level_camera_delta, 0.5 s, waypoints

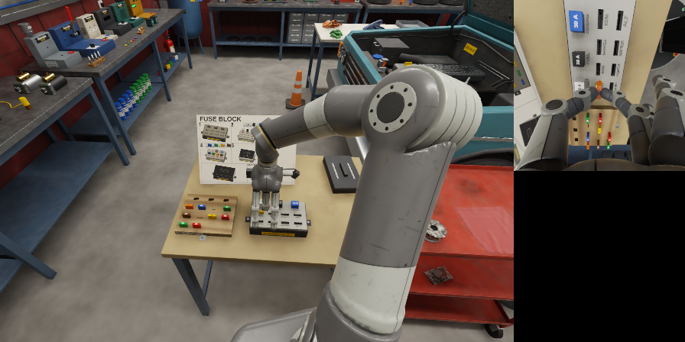R 31 668 530, 0 100 -3, -7 -3 -100, 2, tips 0 -14 175, 30 98 175, 0 11 178, -30 95 176. Camera 791, 0 70 72, 100 0 0

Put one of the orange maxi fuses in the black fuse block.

R527522499499500500498t500521490i500500500m500468481r500499500
